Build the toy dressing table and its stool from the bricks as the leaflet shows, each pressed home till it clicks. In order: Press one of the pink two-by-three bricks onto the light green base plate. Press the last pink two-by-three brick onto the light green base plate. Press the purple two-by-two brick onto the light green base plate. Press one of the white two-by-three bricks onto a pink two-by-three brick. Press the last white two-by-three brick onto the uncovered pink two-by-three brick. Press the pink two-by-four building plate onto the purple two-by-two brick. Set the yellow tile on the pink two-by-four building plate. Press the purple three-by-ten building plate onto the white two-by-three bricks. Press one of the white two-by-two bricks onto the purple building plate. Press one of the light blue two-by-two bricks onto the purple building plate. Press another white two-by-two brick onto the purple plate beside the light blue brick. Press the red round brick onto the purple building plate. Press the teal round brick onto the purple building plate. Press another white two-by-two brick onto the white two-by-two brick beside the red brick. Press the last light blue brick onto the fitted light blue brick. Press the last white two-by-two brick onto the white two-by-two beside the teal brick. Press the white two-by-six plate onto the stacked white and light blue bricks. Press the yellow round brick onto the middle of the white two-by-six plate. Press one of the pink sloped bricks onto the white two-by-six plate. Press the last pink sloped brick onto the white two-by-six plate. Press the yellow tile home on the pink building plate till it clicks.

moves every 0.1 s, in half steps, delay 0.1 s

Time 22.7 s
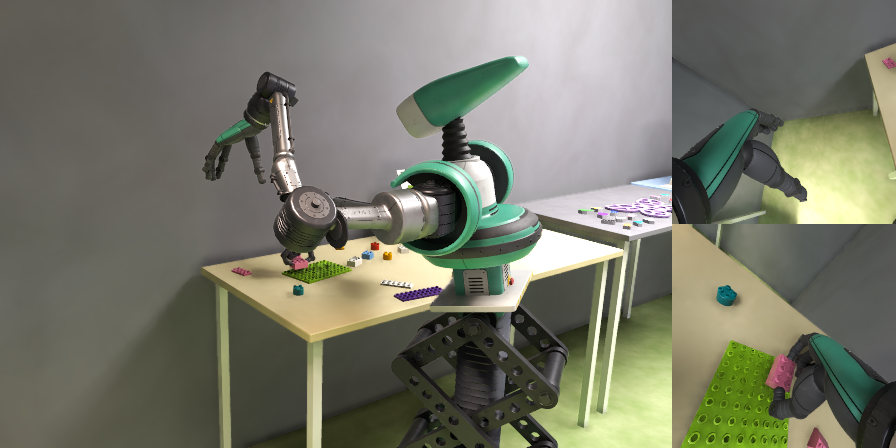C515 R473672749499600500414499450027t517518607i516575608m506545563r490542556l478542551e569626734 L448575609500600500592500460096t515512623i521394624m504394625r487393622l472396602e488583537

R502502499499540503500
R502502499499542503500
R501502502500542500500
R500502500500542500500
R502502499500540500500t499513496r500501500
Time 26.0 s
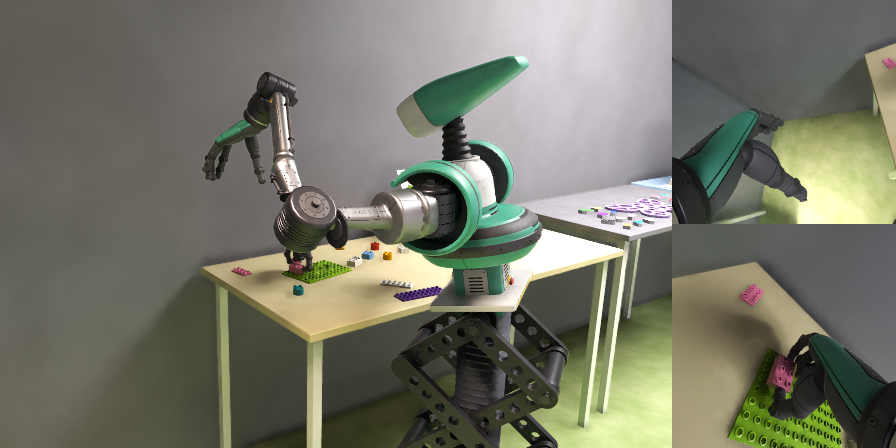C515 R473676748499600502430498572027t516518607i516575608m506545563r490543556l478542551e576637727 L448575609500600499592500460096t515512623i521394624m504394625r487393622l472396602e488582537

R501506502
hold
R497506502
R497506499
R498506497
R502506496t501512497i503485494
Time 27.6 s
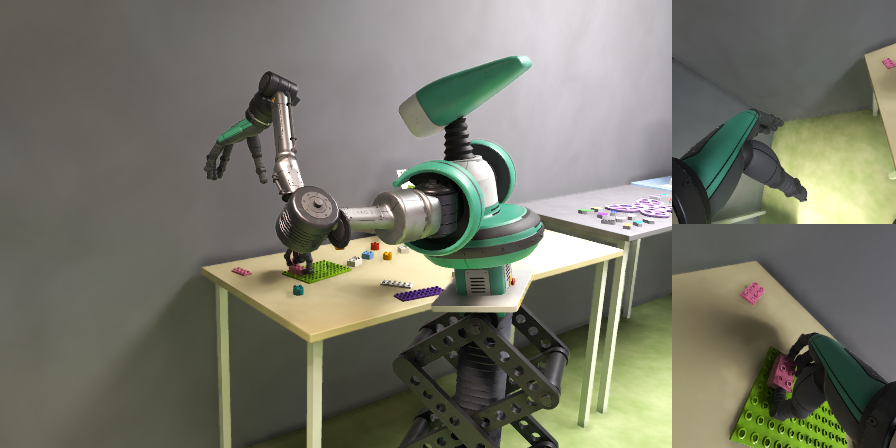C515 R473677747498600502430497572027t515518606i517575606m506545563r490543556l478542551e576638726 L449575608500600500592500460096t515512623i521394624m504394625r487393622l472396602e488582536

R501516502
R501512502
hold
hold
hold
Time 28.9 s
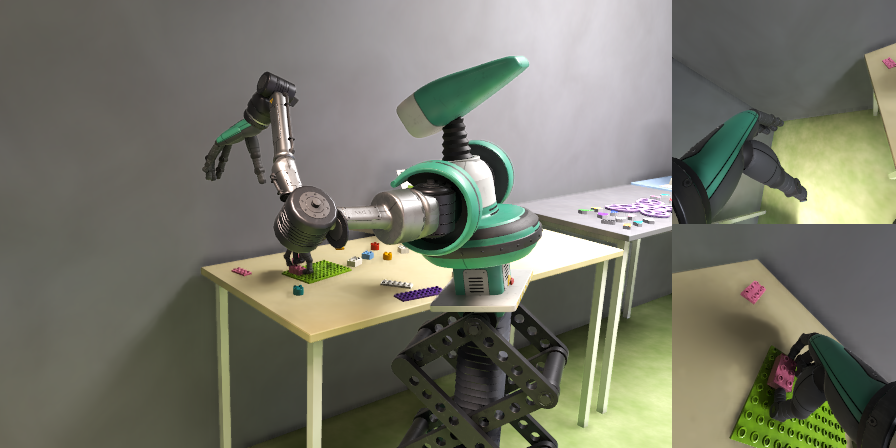C515 R473677747499600501430498572030t515516607i516578607m506545563r490543556l478542551e576638726 L448575609500600500592500460096t515512623i521394624m504394625r487393622l472396602e488582537

R508450505t500491513i500506512m500500506r500498506l500499503
R530442515500502500500t500494509i500503508m500500506l501498505
R562444532i500502503m500500506l500499504
R589458546499504498500m500499505r500500502e580472543
R602468552t501499500m500499504r500500502l500500502
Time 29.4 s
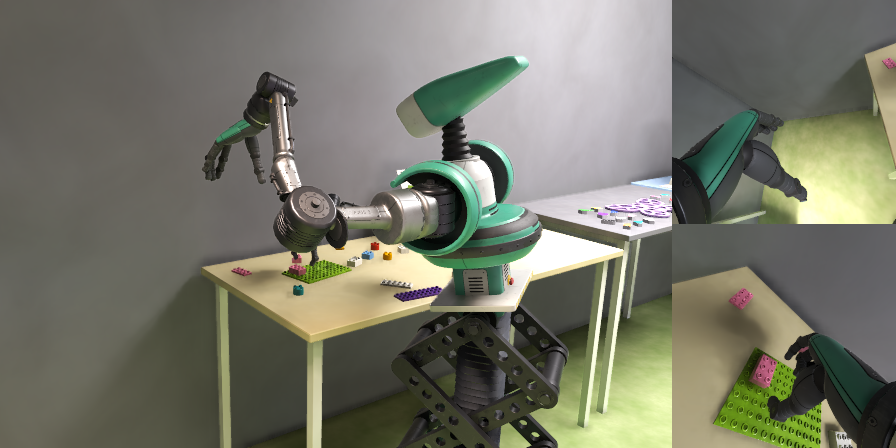C515 R479666751499600502431498572043t515507620i515585621m506544570r490541562l479540556e581636730 L448575609500600500592500460096t515512623i521394624m504394625r487393622l472396602e488582537

R606478555t500499500r500500502
R606480555499502498500t500499500r500500502l500500502
R606480555500504500500r500500502
R606482555500504500500l501500501
R605482553
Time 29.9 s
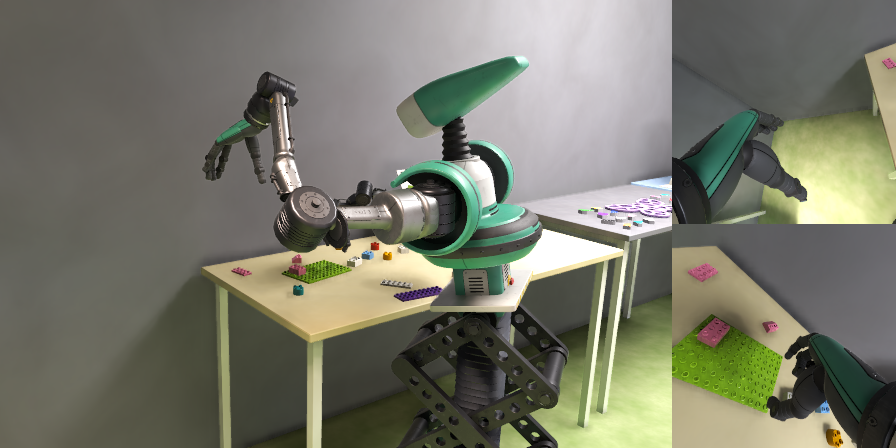C515 R505659764499600501433498574044t515506620i515587621m506543574r490541565l478540559e606626738 L448575609500600500592500460096t515512623i521394624m504394625r487393622l472396602e488583537

R603480554499502498500l501499501
R604482551499504498500
R607484549
R614488541499504498500
R619492533
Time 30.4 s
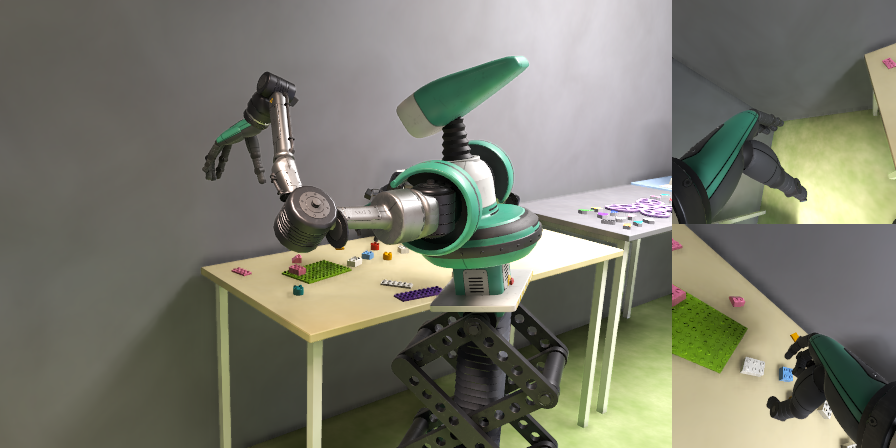C515 R531653778499600501434498576044t515506620i515587621m506543574r490541566l479539560e628620733 L448575609500600500592500460096t515512623i521394624m504394625r487393622l472396602e488583537

R621500518501504497500
R623504502500504496500
R621510487498504497500
R619514476499504498500
R618518468499504498500
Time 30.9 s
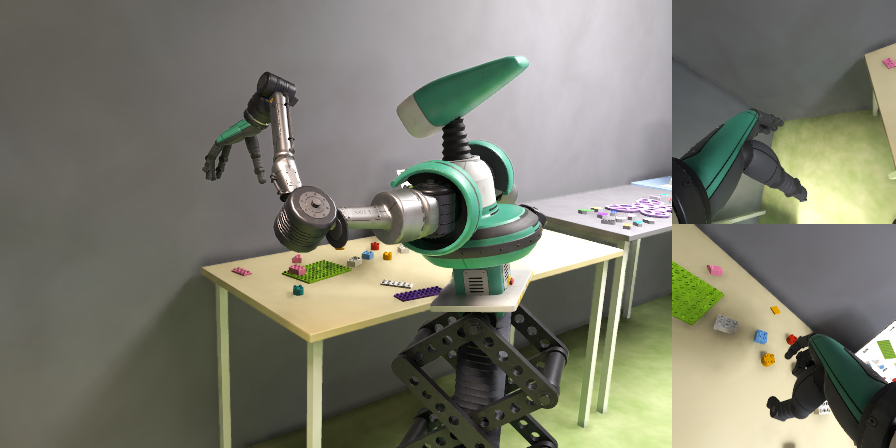C515 R561652781500600501436499577044t515506620i515587621m506543574r490541566l479539560e642628714 L448575609500600500592500460096t515512623i521394624m504394625r487393622l472396602e488583537

R618518463499504498500
R614520461497504499500e537496400
R614520461497504499500
R614518461
R614518461499502498500
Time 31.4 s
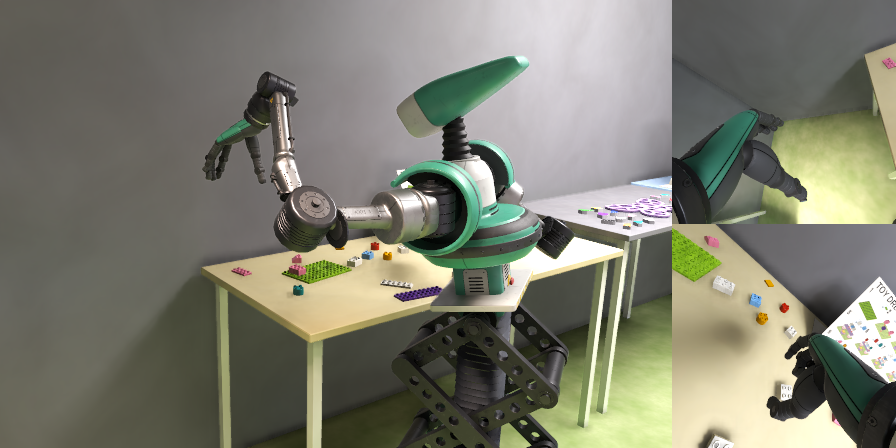C515 R590655773500600501439499579044t515506620i515587621m506543574r490541566l479539560e652630687 L448575609500600500592500460096t515512623i521394624m504394625r487393622l472396602e488582537

R613520462499504498500
R614522463
R604526467
R588534472499502498500
R560538480
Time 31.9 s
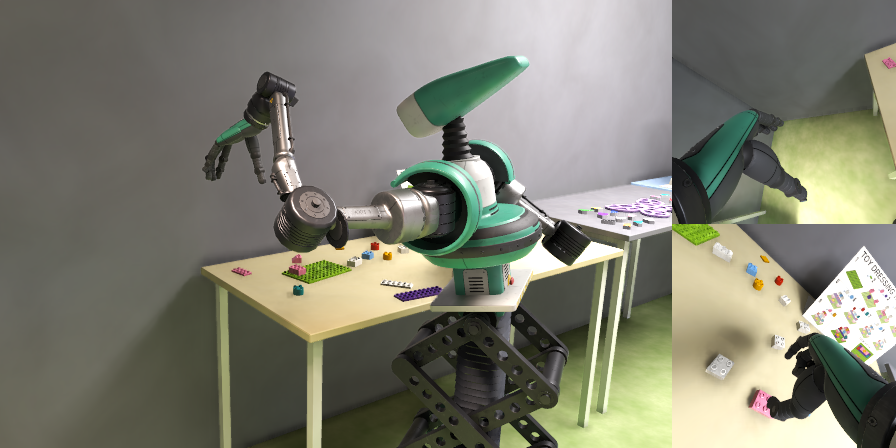C515 R618659763500600501441499581044t515506620i515587621m506543574r490541566l479539560e654627665 L448575609500600500592500460096t515512623i521394624m504394625r487393622l472396602e488582537

R531540490
R510532496
R502522499
R500510500500502500500
hold
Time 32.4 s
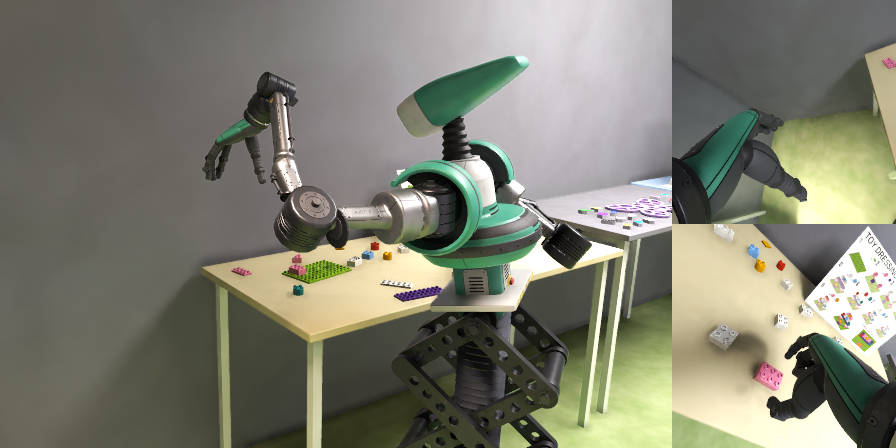C515 R626667761501600500441500581044t515506620i515587621m506543574r490541566l479539560e652628660 L448575609500600499592500460096t515512623i521394624m504394625r487393622l472396602e488582537

hold
R495520499t500502498i500498496
R489538497498500501500t500505492i500495493
R488548496t500505492i500496493
R490546499t500504492i500496492
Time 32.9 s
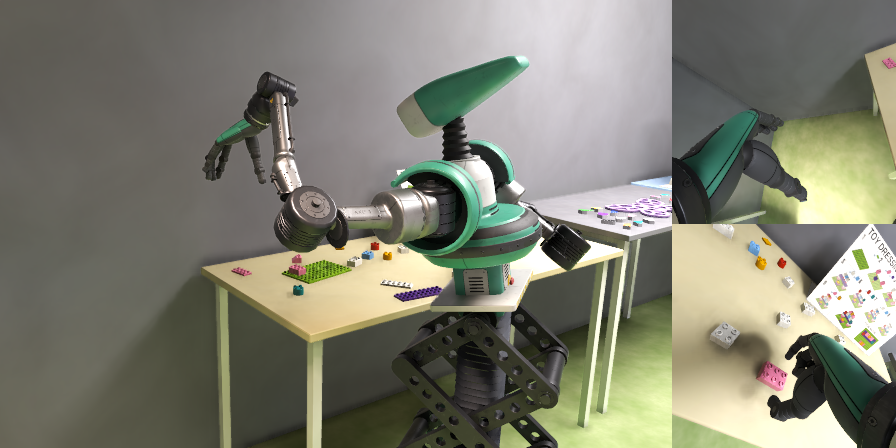C515 R625670760500600500442500581040t515509618i515584617m506543574r490541566l479539560e651629660 L448575609500600500592500460096t515512623i521394624m504394625r487393622l472396602e488582537

R495538499t501505493i501496493
R497526499t501505495i501496495
R500514500t501504497i501495498
R500508500t501504499
Rt501505499i501495500
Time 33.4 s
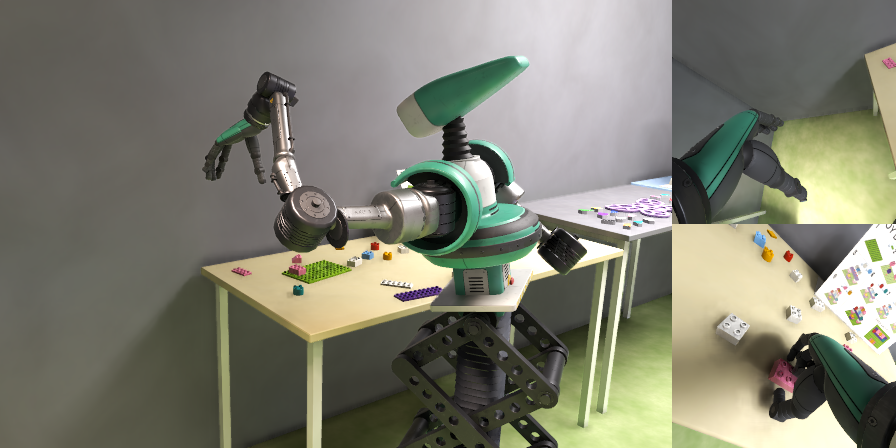C515 R624678760500600500442500581029t516517607i516577608m506543574r490541566l479539560e649631659 L448575609500600500592500460096t515512623i521394624m504394625r487393622l472396602e488582537

R500504500t500505499i500495500
Rt500504500i500495500
Ri500495500
Ri501495500
Rt500502500i500498500
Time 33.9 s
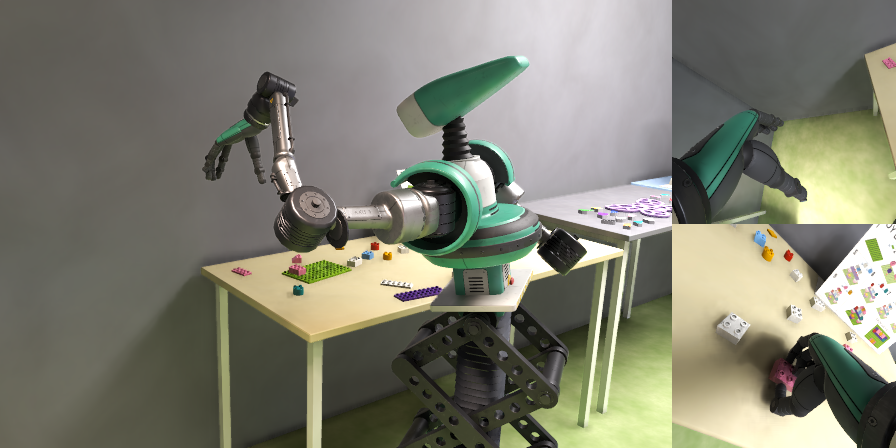C515 R624678760500600500442500581019t516523607i517569608m506543574r490541566l479539560e649631659 L448575609500600500592500460096t515512623i521394624m504394625r487393622l472396602e488582537

Rt501503500i500501500
Rt501503498i501496498r500500499l500500499
Rt501507497i502491496m500500497r500500497l500500497
R500496500t500511496i502487494l501500497
R500486500i502488495m500500497r500500497
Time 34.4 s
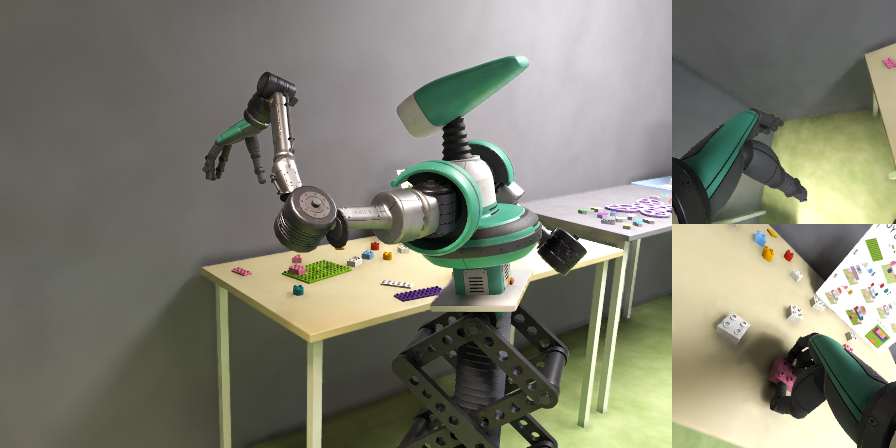C515 R624678760500600500442500581016t517525606i518567607m506543573r490540565l479539559e649631659 L448575609500600500592500460096t515512623i521394624m504394625r487393622l472396602e488582537

R494470501501494502500t501512496i502487495m500500497r500500497l501501497
R480456503501484502500m500500497
R455452504500474500500m500500497r500500497l500500498
R426458505500466500500m500500497r500501497l500500498
R404472507500460500500
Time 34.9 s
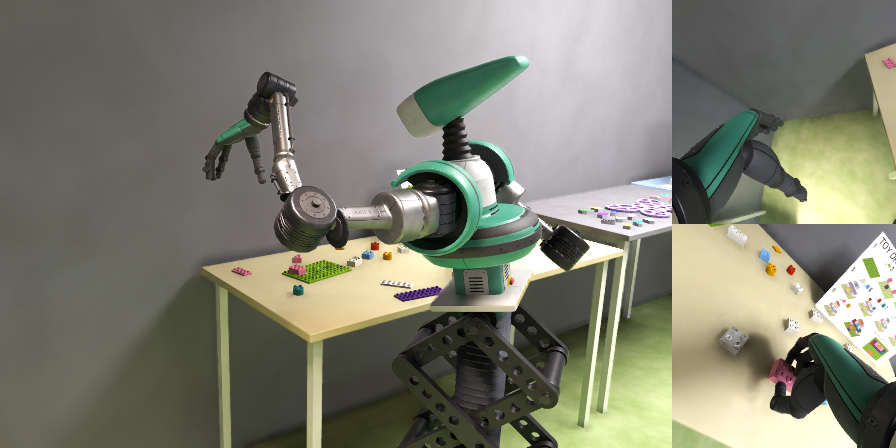C515 R620670760500600500434500576016t517525607i518567608m506543568r490540560l479540555e651629662 L448575609500600500592500460096t515512623i521394624m504394625r487393622l472396602e488582537

R393486509500458500500t500512495m500500497r500501497l500501498
R391496510500460500500
R393500509500460500500
R393500509501460502500m500501498r500501499l500501499
R392500507501460502500
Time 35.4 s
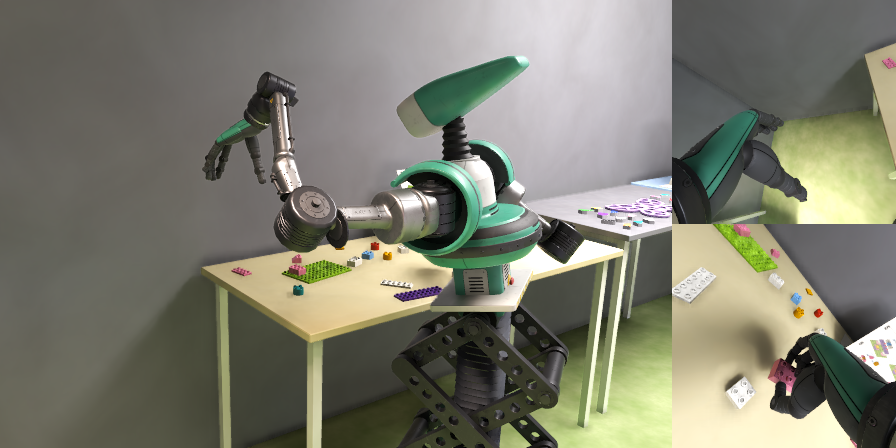C515 R594666762501600500413501548015t517525607i518567608m506544564r490541557l479540552e653630679 L448575609500600499592500460096t515512623i521394624m504394625r487393622l472396602e488582537

R392500507500460500500
R393500509500460500500
R393500509501460502500
R393500509501460502500
R392500507501460502500
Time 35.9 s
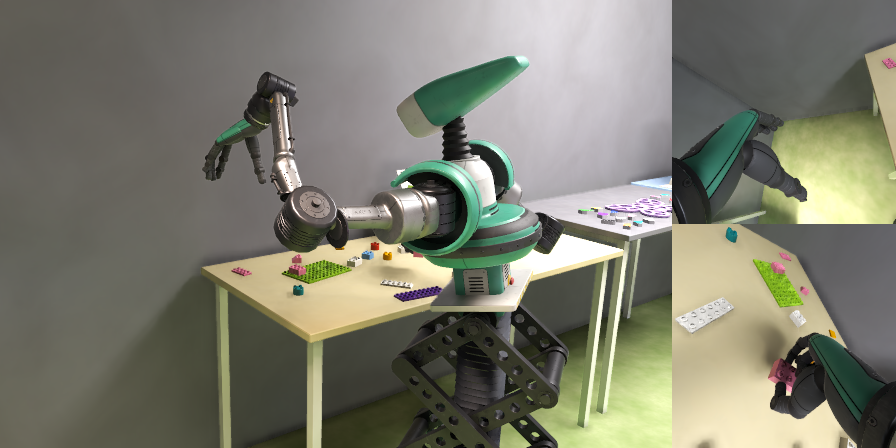C515 R567666764500600500401500515016t517525607i518567608m506545563r490542556l478541551e647630703 L448575609500600499592500460096t515512623i521394624m504394625r487393622l472396602e488582537

R390500508501460502500
R390500508501460502500
R390500508499460503500
R394500506499462503500
R396500507501462502500
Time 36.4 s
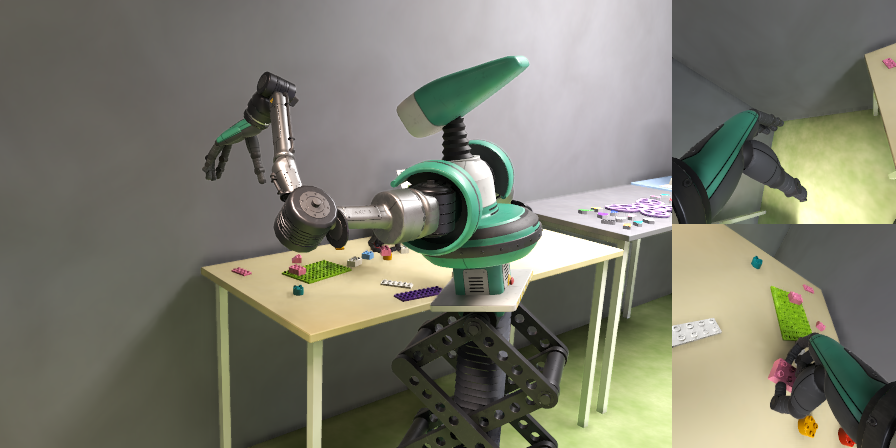C515 R542665765501600500401501483016t517525607i518567608m506545563r490542556l478541551e631625727 L448575609500600499592500460096t515512623i521394624m504394625r487393622l472396602e488582537

R401500507501464502500
R409500509499466503500
R414502508499468503500
R406504508499466503500
R396506507501464502500
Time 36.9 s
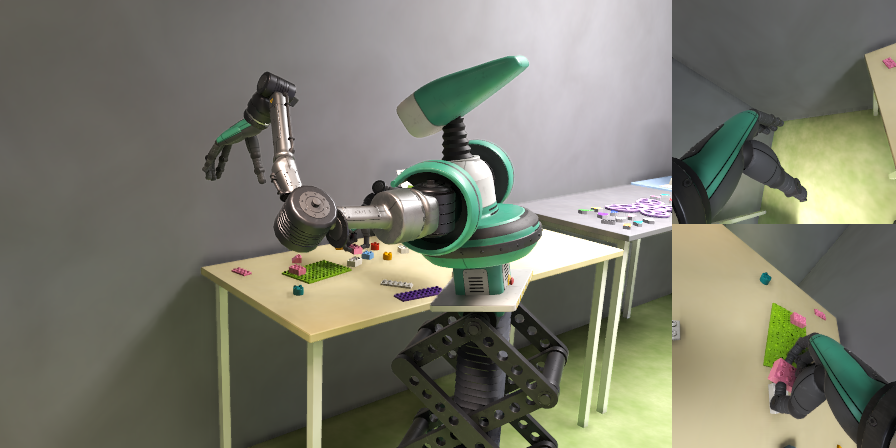C515 R516665768500600500413500450016t517525607i517567608m506545563r490542556l478541551e607620741 L448575609500600499592500460096t515512623i521394624m504394625r487393622l472396602e488582537

R400510505501464502500
R415514503501468502500
R444520501501478502500
R475526501503488501500
R494526501
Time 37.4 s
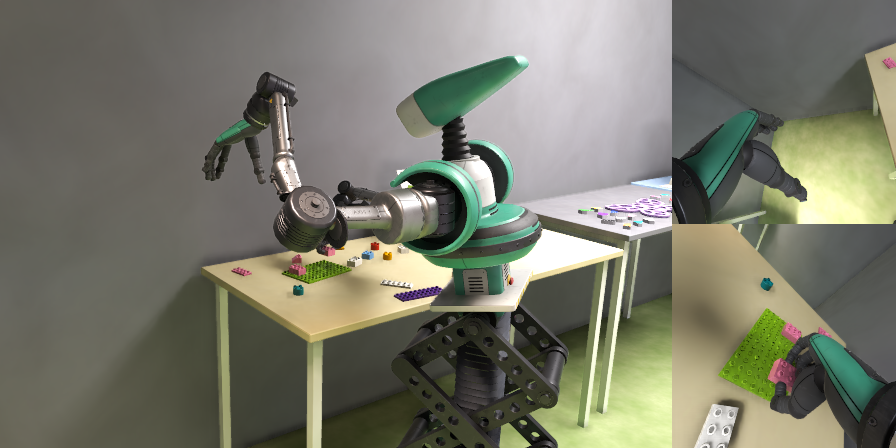C515 R495668769500600499429499429016t517525607i517567608m506545563r490542556l478541551e575620739 L448575609500600499592500460096t515512623i521394624m504394625r487393622l472396602e488582537

R499516503
R498508501
hold
hold
hold
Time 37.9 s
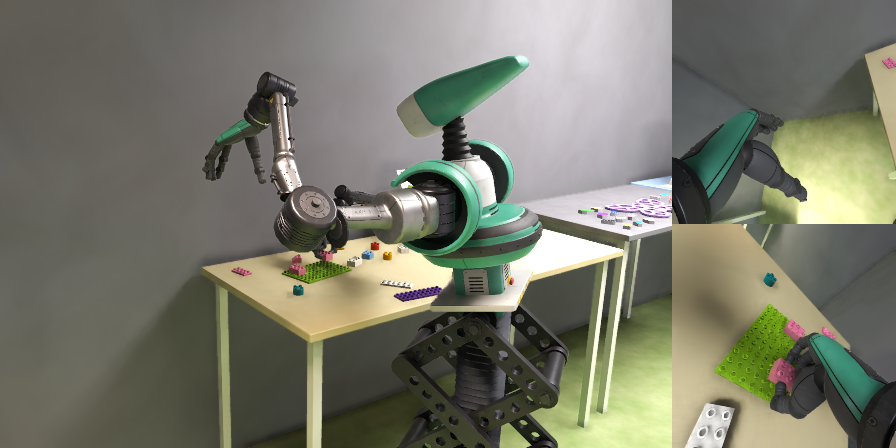C515 R493672769500600501432500427016t517525607i518567608m506545563r490542556l478541551e572621738 L448575609500600499592500460096t515512623i521394624m504394625r487393622l472396602e488582537

hold
hold
R505510501498500501500
R508518502498502501500
R508522502
R504520502
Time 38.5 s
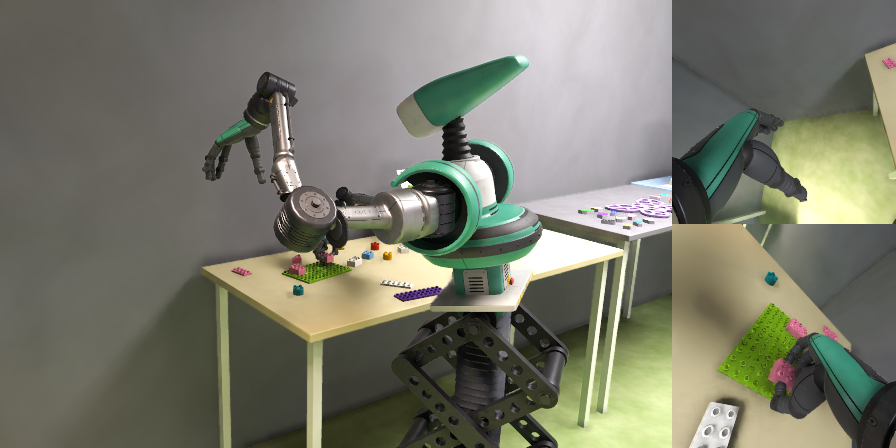C515 R494674769499600500431499428016t517525607i517567608m506545563r490542556l478541551e573621738 L448575609500600499592500460096t515512623i521394624m504394625r487393622l472396602e488582537

R501516502
R500514500
R500508500
R501506502
R499506503
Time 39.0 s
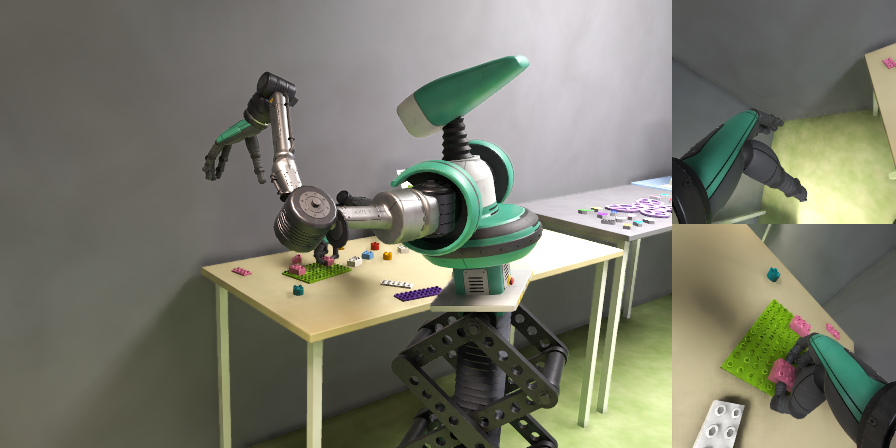C515 R495676769499600500431499428016t517525607i517567608m506545563r490542556l478541551e573622738 L448575609500600500592500460096t515512623i521394624m504394625r487393622l472396602e488582537

R498506501
R497506499
R498506497
R501506497
R503506498
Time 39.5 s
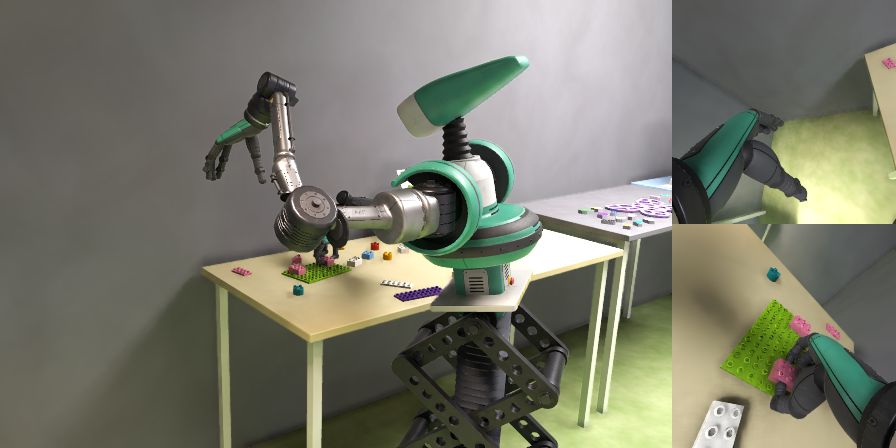C515 R495676769499600500431499428016t517525607i517567608m506545563r490542556l478541551e573622738 L448575609500600499592500460096t515512623i521394624m504394625r487393622l472396602e488582537

R503508501
R501510502
R501520502
R501530502
R501538502
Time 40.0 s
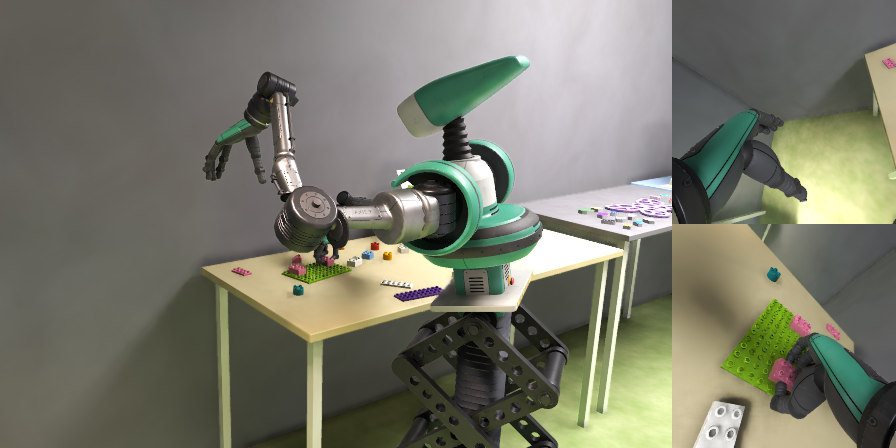C515 R495677769498600500431499428016t517525606i517567608m506545563r490542556l478541551e573622737 L448575609500600500592500460096t515512623i521394624m504394625r487393622l472396602e488582537

R500544500t499511496i502486494r499501499l500501500
R500540500t501511497
hold
R500524500
R500512500
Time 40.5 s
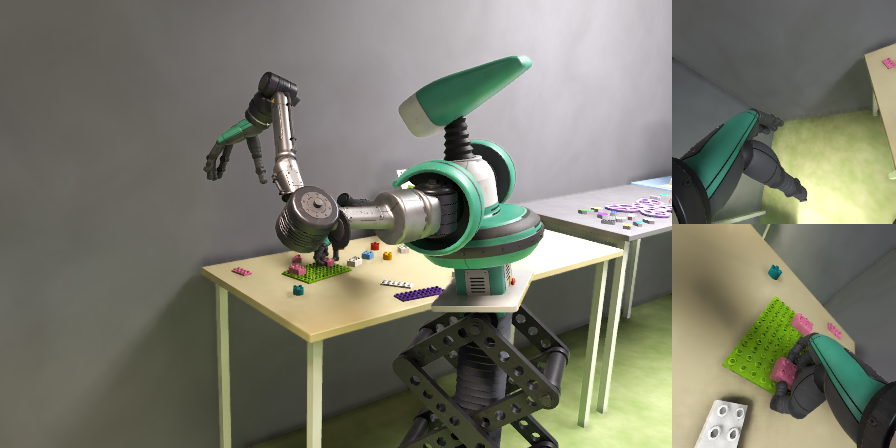C515 R495678769498600500431499428016t517525604i517568607m506545563r490543556l478542551e572622737 L449575608500600500592500460096t515512623i521394624m504394625r487393622l472396602e488582537

R500510500
R500510500
hold
hold
hold
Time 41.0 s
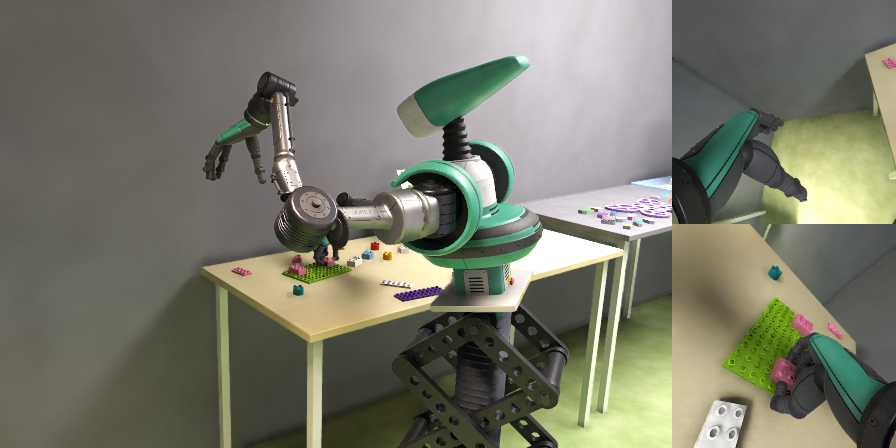C515 R495678769499600500431499428016t517525606i517568608m506545563r490543556l478542551e572623737 L448575609500600500592500460096t515512623i521394624m504394625r487393622l472396602e488582537

R498510501t500506499i501493498
R498508501t500500499i500499500
Rt500499500i500501500
R500504500t500498500i500502500
R500494500t500497500i500503500
R501484502t499496500i499503500
R504464502500504500500t499492502i499509500m500499504r500499504l501498502
R513448506500510500500t498488510i498513508m500498507l500499503
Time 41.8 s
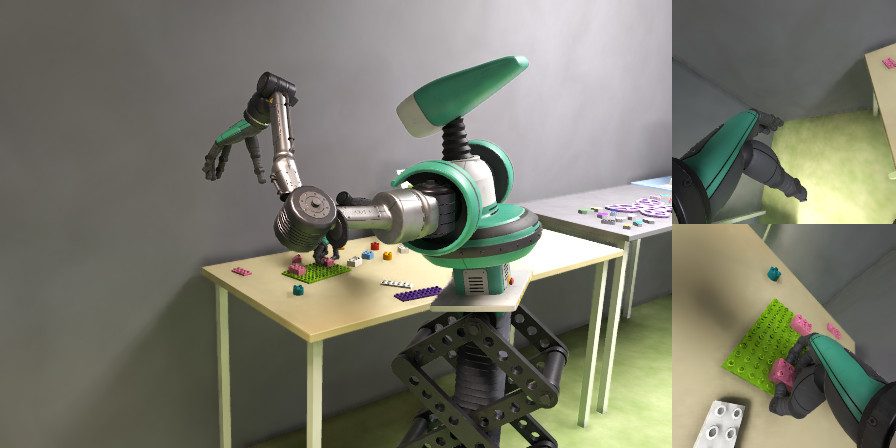C515 R495676769499600500431499428021t517522605i517571607m506545563r490543556l478542551e573622738 L448575609500600499592500460096t515512623i521394624m504394625r487393622l472396602e488582537

R540446515500522500500t499486515i499513514m500499509r500498507l501498505
R568454524497534499500t499492511i499508511l500499503
R589468530497540499500t498497505i500504505m500501504r500501503
R594476532498540501500i500501501m500501502r500500502l500500502
R594482532500540500500t500499500m500500502r500500502
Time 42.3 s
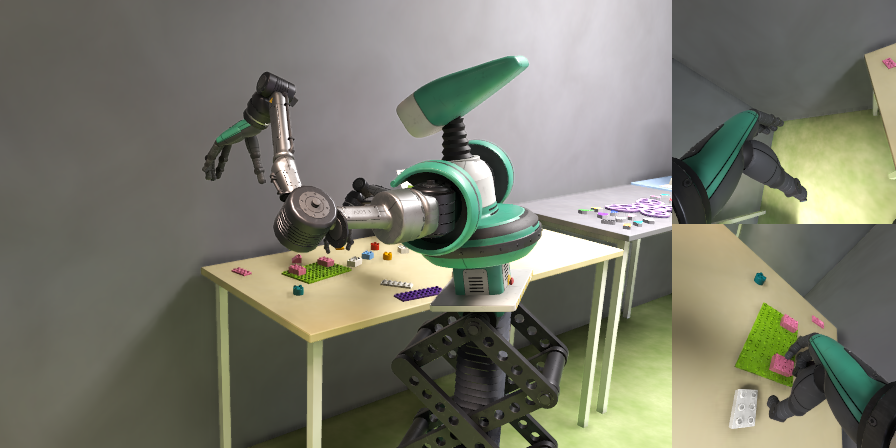C515 R506664773499600500417499444043t515507620i515587621m506543572r490541563l478540556e592622741 L448575609500600500592500460096t515512623i521394624m504394625r487393622l472396602e488582537

R594484532500540500500m500500501r500499503
R593486530499538498500r500499501l501500502
R593488530499538498500r500499501
R594488532499538498500
R595490533499540498500l500499501
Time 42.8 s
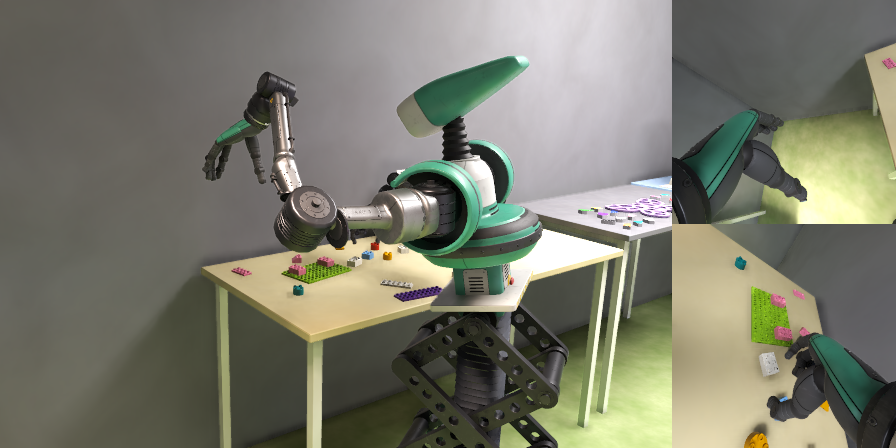C515 R530659781499600500403499475044t515506620i515587621m506543574r490540566l479540559e619615740 L448575609500600500592500460096t515512623i521394624m504394625r487393622l472396602e488582537

R598488534499540498500
R598490534499540498500
R598490534499540498500
R597492532499540498500
R597492532499540498500
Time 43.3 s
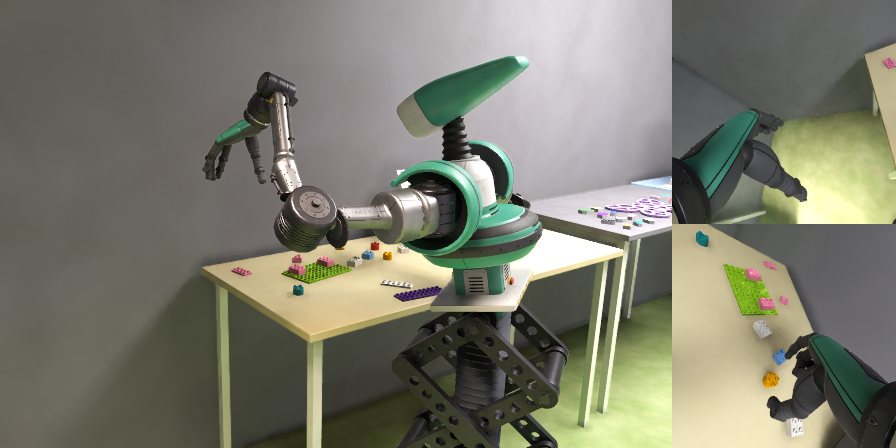C515 R553655790499600500401499510044t515506620i515587621m506543574r490540566l478539560e633621729 L448575609500600500592500460096t515512623i521394624m504394625r487393622l472396602e488582537

R597494532499540498500
R597496532499540498500
R599500531499540498500
R598504534499540498500
R597506532499540498500
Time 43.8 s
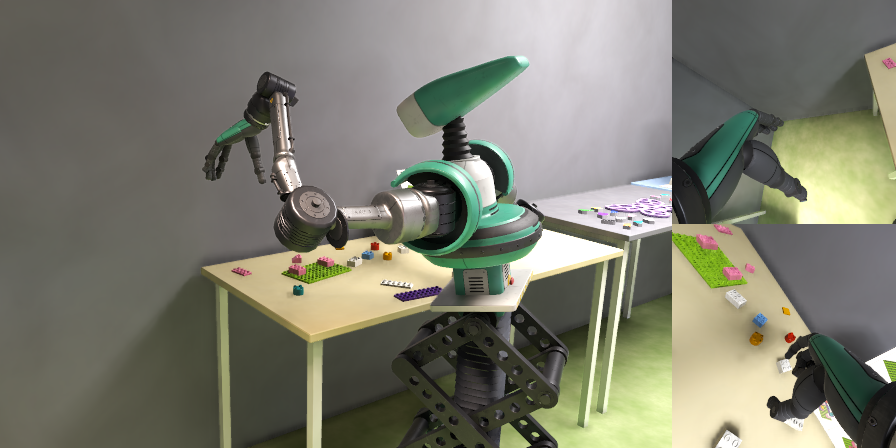C515 R578652798499600500410499544044t515506620i515587621m506543574r490540566l478539560e640625719 L448575609500600500592500460096t515512623i521394624m504394625r487393622l472396602e488582537

R595508533499540498500e521496480
R597510532499540498500
R595512533499540498500
R594512532500540500500
R594514532500540500500
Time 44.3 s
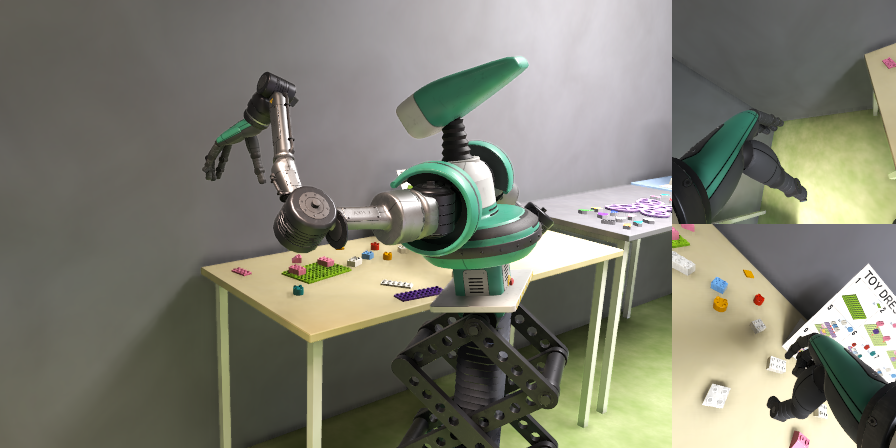C515 R602654807499600499431500572044t515506620i515587621m506543574r490540566l478539560e644626714 L448575609500600500592500460096t515512623i521394624m504394625r487393622l472396602e488583537

R594514532501540497500
R596514530501540497500
R594514532500540500500
R594514532500540500500
R595512533499540498500
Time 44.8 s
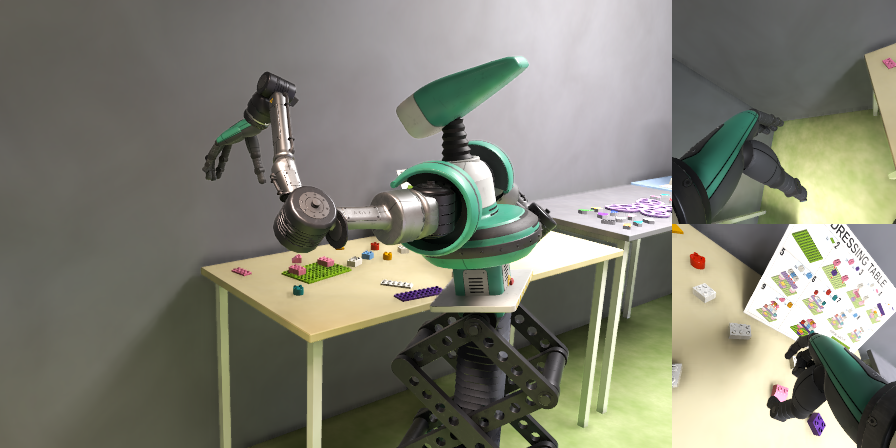C515 R626656815499600499460500592044t515506620i515587621m506543574r490540566l478539560e645626712 L448575609500600500592500460096t515512623i521394624m504394625r487393622l472396602e488583537

R595512533501540497500
R594514534501540497500
R593518533502540499500
R590520532500538500500
R578528528500534500500
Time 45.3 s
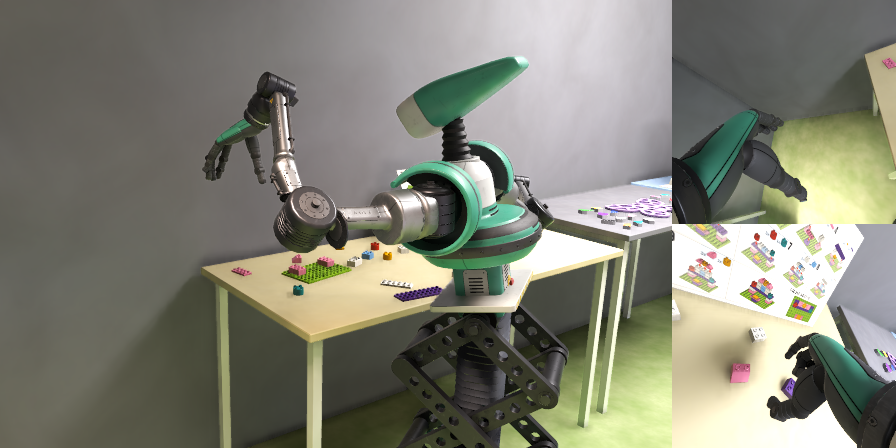C515 R650659823499600499494500600044t515506620i515587621m506543574r490540566l478539560e644622717 L448575609500600500592500460096t515512623i521394624m504394625r487393622l472396602e488583537

R560534522501530497500
R536536513501520497500
R516534507501510497500
R504526502
R498516501
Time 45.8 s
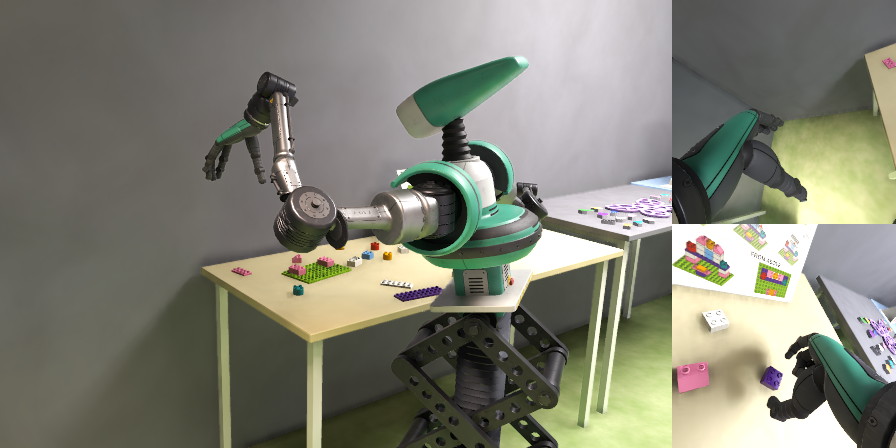C515 R663667828499600499515501599044t515506620i515587621m506543574r490540566l478539560e642620722 L448575609500600500592500460096t515512623i521394624m504394625r487393622l472396602e488583537

R498506501
hold
hold
hold
R499516503t500502498i500497496
R499530503t500505492i500495493
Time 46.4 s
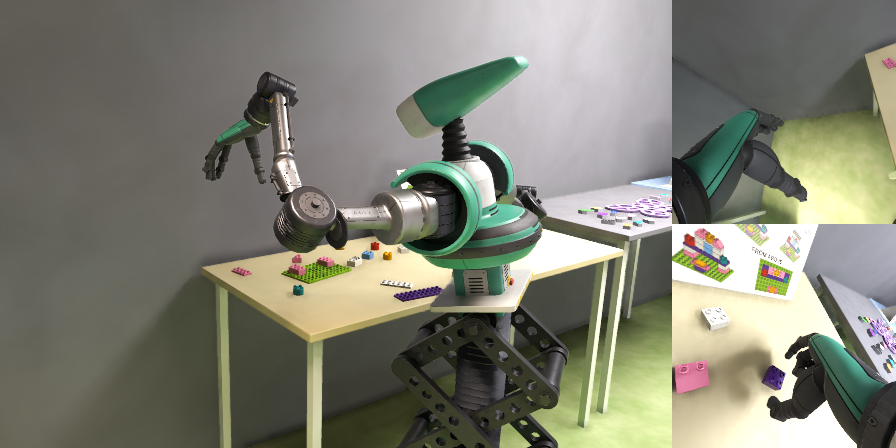C515 R663668828500600500516500599044t515506620i515587621m506543574r490540566l478539560e641620722 L448575609500600499592500460096t515512623i521394624m504394625r487393622l472396602e488583537

R498540504t500505492i500496492
R499538505t500504492i500496492
R499530503t501505493i501496493
R501520502t501505495i501495496
R500514500t501504497i501495498
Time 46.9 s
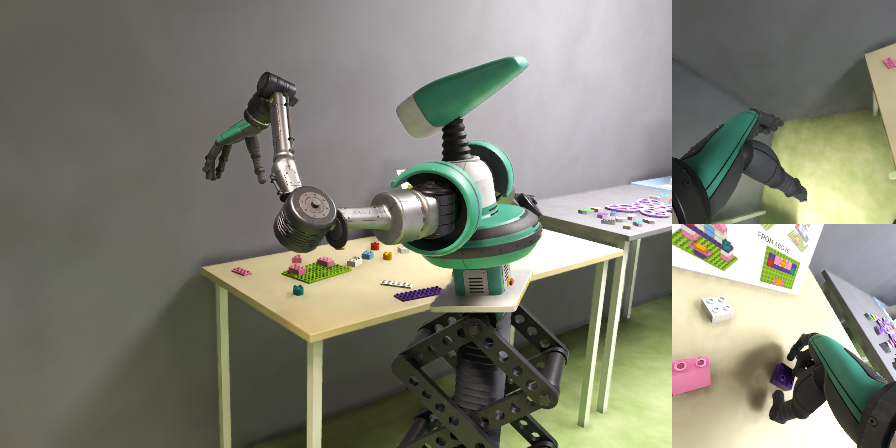C515 R663676829500600500515500599032t516515608i516579608m506543574r490540566l478539560e639621724 L448575609500600499592500460096t515512623i521394624m504394625r487393622l472396602e488583537

Rt501504499i501496500
Rt501505500i501495500
Ri500495500
Rt500503500i500495500
Rt500502500i500495500
